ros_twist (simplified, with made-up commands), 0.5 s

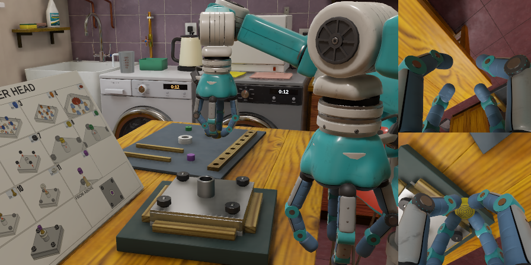R 389 -183 139, 1 -1 -100, -89 45 -1, 15, tips 0 -14 122, 14 0 122, 0 15 122, -14 0 122. L 380 302 145, 1 0 -100, -91 41 -1, 38, tips 0 26 123, 26 0 123, 0 -26 123, -26 0 123. Base. Camera 606 666 383, -20 -94 -27, -98 21 -1

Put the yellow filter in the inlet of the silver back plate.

right_twist: {linear: {x: 0.088, y: 0.221, z: 0.012}, angular: {x: 0.00, y: 0.02, z: 0.03}}
right_gripper: {position: 0.001}
right_thumb: {thumb_x: 0.000, thumb_y: 0.000, thumb_z: 0.000}
right_index: {index_x: 0.000, index_y: 0.000, index_z: 0.000}
right_middle: {middle_x: 0.000, middle_y: 0.000, middle_z: 0.000}
right_ring: {ring_x: 0.000, ring_y: 0.000, ring_z: 0.000}
left_twist: {linear: {x: 0.000, y: 0.000, z: 0.000}, angular: {x: 0.00, y: 0.00, z: 0.00}}
left_gripper: {position: 0.039}
left_thumb: {thumb_x: 0.000, thumb_y: 0.000, thumb_z: 0.000}
left_index: {index_x: 0.000, index_y: 0.000, index_z: 0.000}
left_middle: {middle_x: 0.000, middle_y: 0.000, middle_z: 0.000}
left_ring: {ring_x: 0.000, ring_y: 0.000, ring_z: 0.000}
cmd_vel: {linear: {x: 0.000, y: 0.000}, angular: {z: 0.000}}
